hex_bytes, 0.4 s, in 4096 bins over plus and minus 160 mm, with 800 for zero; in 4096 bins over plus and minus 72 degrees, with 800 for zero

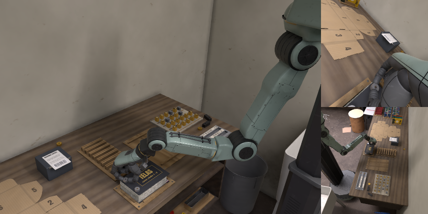R -116 849 905, 0 100 -1, -94 0 34, 5, tips 22 38 128, 25 70 131, 8 54 76, -13 51 67. Base. Camera 899, 2 48 88, 100 -3 0

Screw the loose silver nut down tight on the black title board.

7FF7EB8087FF801B61FFF80A80D802800800800800800800800800800800800800
